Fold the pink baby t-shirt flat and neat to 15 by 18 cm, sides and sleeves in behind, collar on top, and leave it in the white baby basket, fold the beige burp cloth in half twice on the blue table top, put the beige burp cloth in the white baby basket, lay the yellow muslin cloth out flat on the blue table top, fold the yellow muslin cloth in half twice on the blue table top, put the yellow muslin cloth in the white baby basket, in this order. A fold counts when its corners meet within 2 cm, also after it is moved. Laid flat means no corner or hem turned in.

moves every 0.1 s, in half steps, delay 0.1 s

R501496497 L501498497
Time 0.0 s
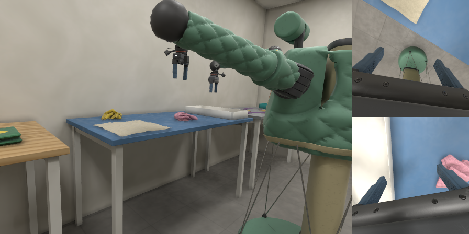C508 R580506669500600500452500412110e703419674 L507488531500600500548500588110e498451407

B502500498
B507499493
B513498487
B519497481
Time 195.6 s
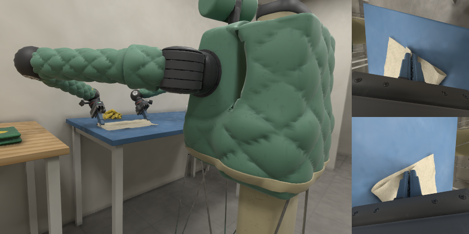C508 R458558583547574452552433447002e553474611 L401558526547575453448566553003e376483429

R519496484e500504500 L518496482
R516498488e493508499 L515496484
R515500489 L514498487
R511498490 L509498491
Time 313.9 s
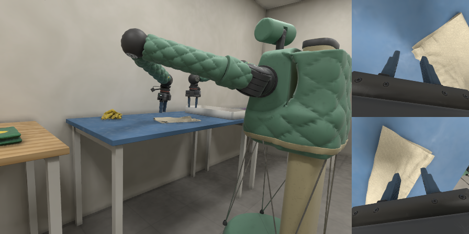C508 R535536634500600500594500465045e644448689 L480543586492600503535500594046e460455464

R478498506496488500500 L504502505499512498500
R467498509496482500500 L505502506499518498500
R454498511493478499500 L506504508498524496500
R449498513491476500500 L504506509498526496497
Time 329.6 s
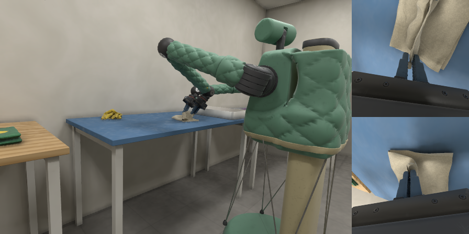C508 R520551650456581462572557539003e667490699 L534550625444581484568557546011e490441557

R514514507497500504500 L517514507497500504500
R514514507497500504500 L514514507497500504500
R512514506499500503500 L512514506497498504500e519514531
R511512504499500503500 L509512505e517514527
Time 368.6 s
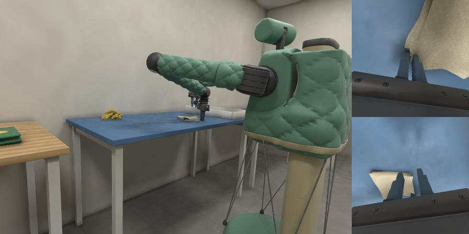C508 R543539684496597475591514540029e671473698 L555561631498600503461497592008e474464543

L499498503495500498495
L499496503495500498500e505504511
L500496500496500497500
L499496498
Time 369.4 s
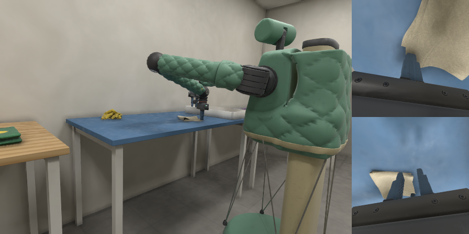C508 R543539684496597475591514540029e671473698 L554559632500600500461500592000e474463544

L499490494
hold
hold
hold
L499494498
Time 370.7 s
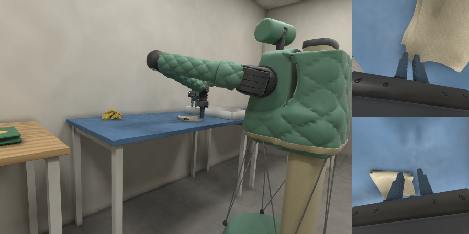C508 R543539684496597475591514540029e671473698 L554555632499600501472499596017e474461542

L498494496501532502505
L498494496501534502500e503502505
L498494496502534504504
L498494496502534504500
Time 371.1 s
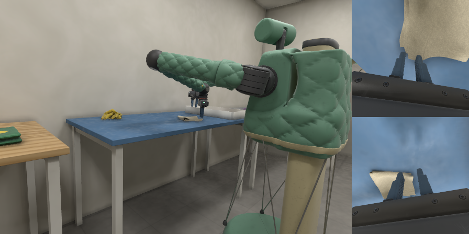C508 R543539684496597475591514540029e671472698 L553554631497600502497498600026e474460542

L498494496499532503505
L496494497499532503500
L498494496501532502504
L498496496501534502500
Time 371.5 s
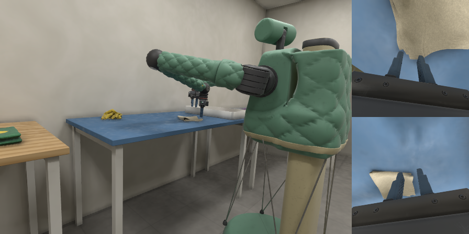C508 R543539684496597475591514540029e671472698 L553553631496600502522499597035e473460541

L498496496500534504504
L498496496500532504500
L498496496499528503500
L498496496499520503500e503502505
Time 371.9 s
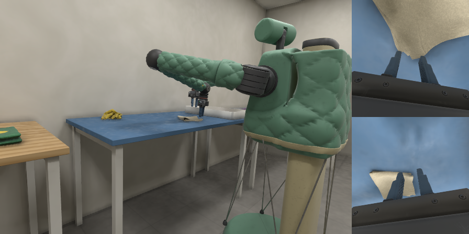C508 R543539684496597475591514540029e671472698 L552553631494600503545500589039e473460541

L499496498501512502500
L501496497500506500500
hold
hold
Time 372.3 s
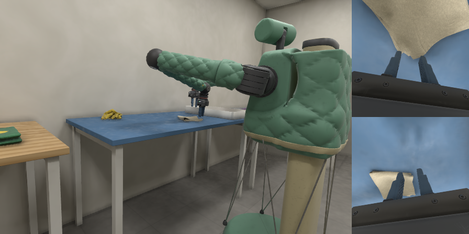C508 R543539684496597475591514540029e671473698 L552553631494600503551500586039e474459541

L502498499502494499500
L503498501502486499492
L502500504501478497500
L503500505500470496485
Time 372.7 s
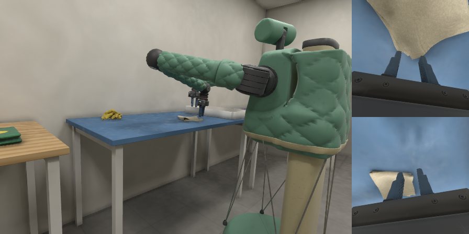C508 R543539684496597475591514540029e671473698 L552553632495600503542499591031e474460542

L505500506500466496500
L505500506501464497493
L505502506499464498500e504508513
L505502506498464496493e508506516
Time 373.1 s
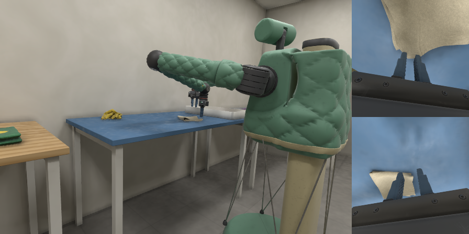C508 R543539684496597475591514540029e671472698 L553554634496600502516499599017e475461544

L505502506500464496500e502512510
L503502505501464497497
L503504505499464498500
L505504506499466498495
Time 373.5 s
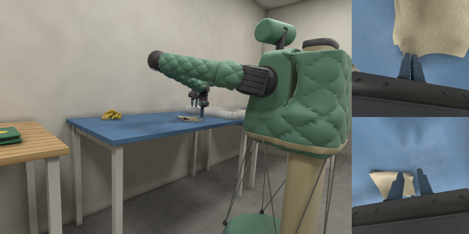C508 R543539684496597475591514540029e671473698 L554555636499600500485500599000e475461545

L505506506501472497500
L504506503501480497500
L502510499
L501512497500498500500
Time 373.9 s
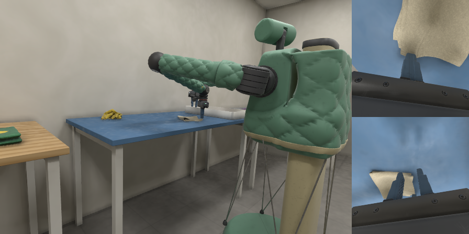C508 R543539684496597475591514540029e671473698 L555558637500600500474500596000e476463547

L499514498
L499512498
L501510497
L501506497
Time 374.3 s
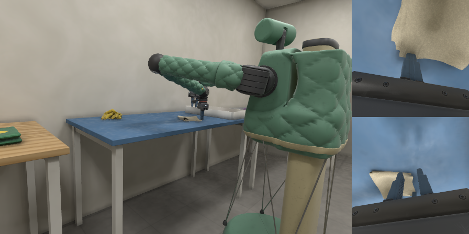C508 R543539684496597475591514540029e671473698 L555561637500600500473500596000e476465547

hold
L501500497
L500500496
hold
L501500493
L502500490
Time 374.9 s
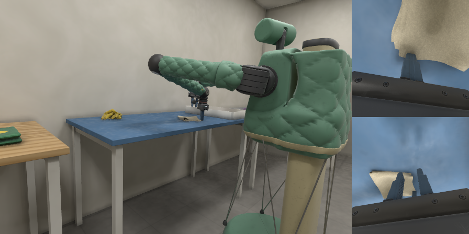C508 R543539684496597475591514540029e671473698 L555561636500600500473500596000e475466547

L501500488
L503500488
L504500489
L503500492
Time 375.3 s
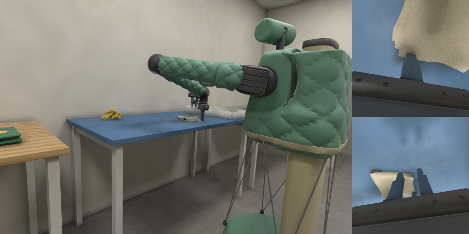C508 R543539684496597475591514540029e671473698 L555561635500600500473500596000e475465546

Le503504505
L502498495
L500494496
L498488496
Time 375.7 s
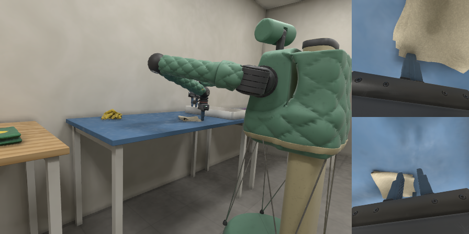C508 R543539684496597475591514540029e671473698 L556561634500600500473500596000e475464546

L496480497
L492474497
L487474495
L480476494500502500500
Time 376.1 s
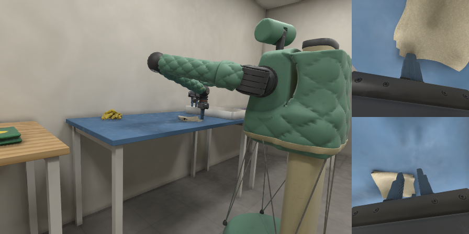C508 R543539684496597475591514540029e671473698 L554557634500600500473500596000e474462544

L463480491500506500500
L447482487500510500500
L438484485500514500500
L433484485500516500500e481504460
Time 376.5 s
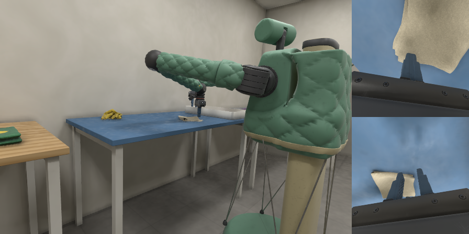C508 R543539684496597475591514540029e671473698 L545554632500600500479500598000e470462535

L438488485500516500500e482504462
L445490486500514500500
L457494489500512500500
L472500491500510500500
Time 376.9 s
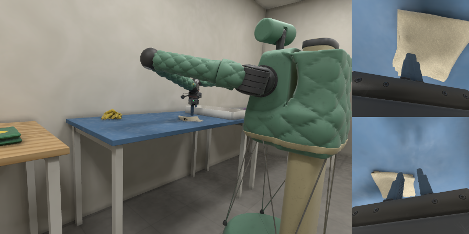C508 R543539684496597475591514540029e671472698 L532552630500600500490500600000e466461526

L480510492501510502500
L486516493501510502500
L491510495500506500500
L496502497
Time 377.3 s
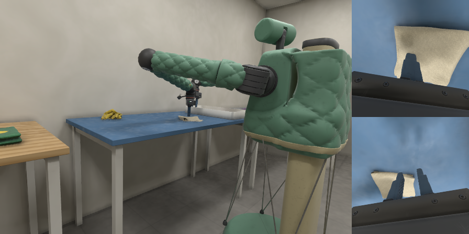C508 R543539684496597475591514540029e671472698 L528554628500600500498500600000e465463524

hold
hold
L496510495500502500500
L493520494500506500500
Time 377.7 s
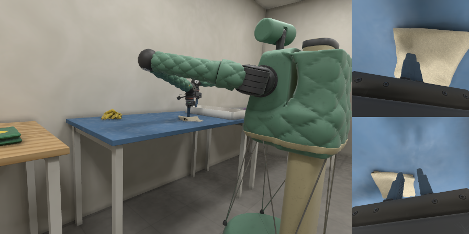C508 R543539684496597475591514540029e671472698 L527555628500600500499500600000e465464524

L493518494
L494512496
L496508497
L499506498
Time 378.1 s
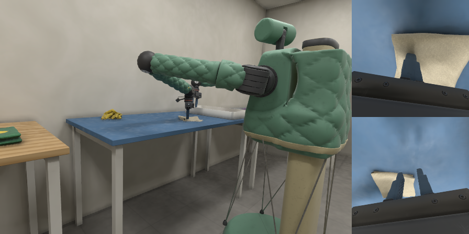C508 R543539684496597475591514540029e671472698 L526559628500600500501500600000e465466524

L499504498
L498500496
L496498495
L494498496
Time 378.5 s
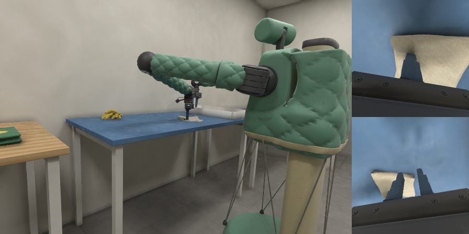C508 R543539684496597475591514540029e671472698 L525560628500600500501500600000e464467524

L493498494
L491496495
L491496495
L491498495
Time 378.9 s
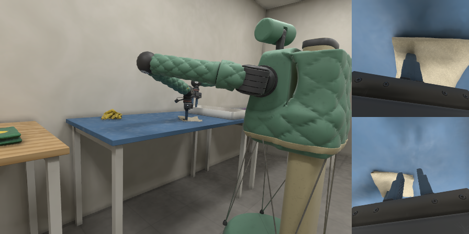C508 R543539684496597475591514540029e671472698 L523560627500600500501500600000e464467522

L491498495e502502504
Re487504500 L491498495
L493496494
L493496494
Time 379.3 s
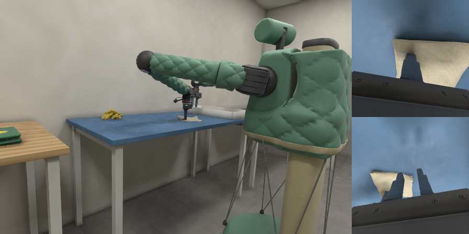C508 R543539684496597475591514540029e671472698 L521560627500600500501500600000e464466521

hold
L499494498
L499486498
L499480498
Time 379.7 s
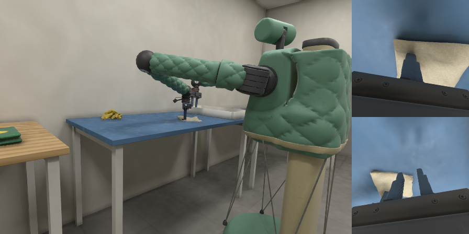C508 R543539684496597475591514540029e671472698 L521559627500600500501500600000e464465521

L501474497
L501470497
L501472497
L503478496500502500500
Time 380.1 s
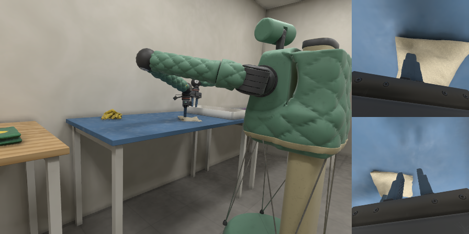C508 R543539684496597475591514540029e671472698 L521553627500600500501500600000e464463520

L507482497500506500500
L514484498500512500510
L523486498500520500507
L532486498500526500509
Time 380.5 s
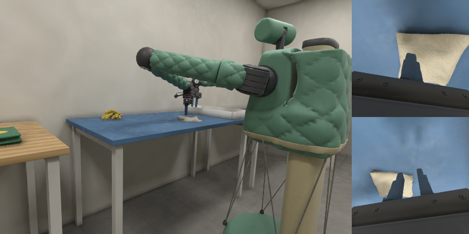C508 R543539684496597475591514540029e671472698 L525550627500600500512500599004e464462521

L539486497500530500500
L542486495500534500508
L544488495500536500500e511500528
L543490497500536500504
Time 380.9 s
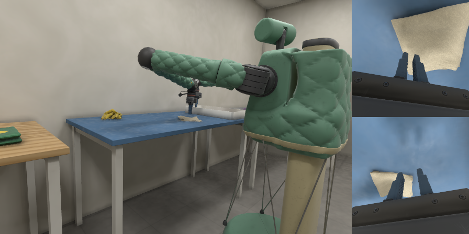C508 R543539684496597475591514540029e671472698 L533548626500600500535500594012e466460525

L543490497500534500500
L542492495500534500503
L536492496502530499500
L530492497502526499500
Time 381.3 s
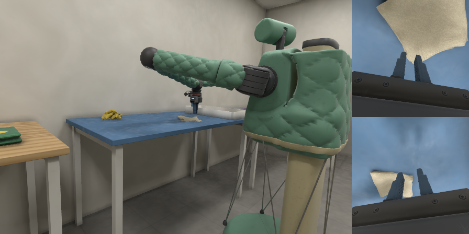C508 R543539684496597475591514540029e671472698 L543547626500600500559500581019e468460529

L522494496500518500500
L516496497500512500500
hold
hold
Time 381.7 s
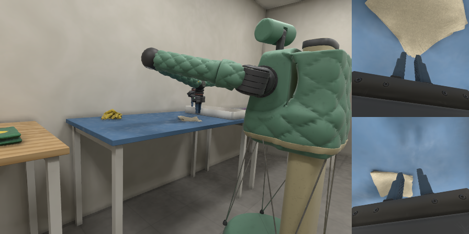C508 R543539684496597475591514540029e671472698 L545547626500600500565500576019e469460531

hold
R497498493 L496496497500502500500
R492498488500502500503 L494496496500504500504
R485500483502502499500 L487498495500508500500
R478502477504502498504e461496497 L482498495502512499506
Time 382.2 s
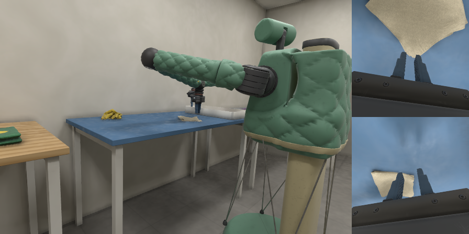C508 R541539682496597476591513539032e669472698 L544546626500600500568500574024e468461530

R472502469503504496500 L478498495503514501500
R466502465503506496500 L472496493503516501504e492506484
R463506460505506497500 L468496493503520501500e491506480
R461506459505504497504 L466498494505520502503
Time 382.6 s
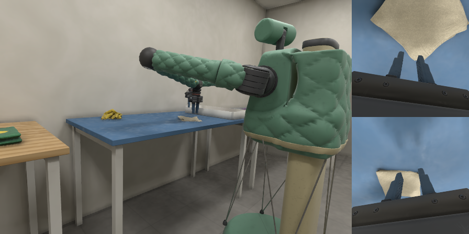C508 R533541674498598479593510535038e661470697 L537546625499600503578499563032e466461525

R457506456505506496500 L463498493505522502500
R456508454505506496500 L462498494504524503504
R455506453505506497500e433500485 L462498494504524503500
R456506454505506497504e430498483 L463498493504522503504
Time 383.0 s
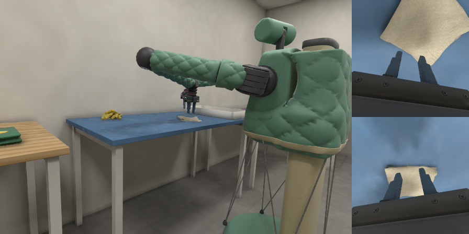C508 R524543666500598482595506532038e648469694 L529547624499600505587499550036e463462518

R457504456505506497500e431500482 L463496493504522503500
R461506459505506496500 L464496495504520503500
R464506462505506496500 L470498497504520503500
R468506464505504497503 L474498497504518503504
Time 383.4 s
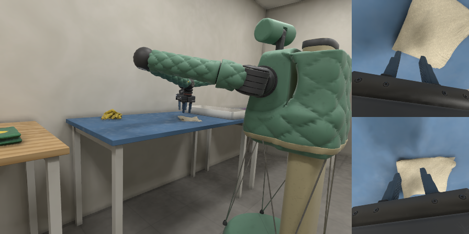C508 R514545656502599486596502527045e636468691 L521547623498600509594499533044e462464512

R473504471504504498500 L476496496502514504500
R479502475502504499500e457504485 L480496496501512502500
R485500483 L488496499501510502500
R490498489502502499500 L493498499
